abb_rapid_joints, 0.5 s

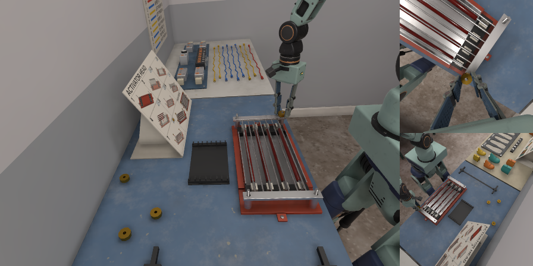R joints 78 32 16 124 -18 27 -95, 207 -348 84, 1 2 -100, 73 -68 -1, 29. Torso joints 403. Base. Camera 451 459 564, 8 -82 -57, -100 -4 -8
MoveAbsJ [77.9,32.4,16.4,123.9,-17.7,26.5,-95.2], vmax, fine, tool0;
g_MoveTo 28.9;
Set_torso [402.9];
Set_base [0.0,0.0,0.0];

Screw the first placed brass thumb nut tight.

MoveAbsJ [63.8,31.4,0.5,123.7,0.3,26.0,-48.6], vmax, fine, tool0;
g_MoveTo 20.1;
Set_base [0.0,0.1,0.0];
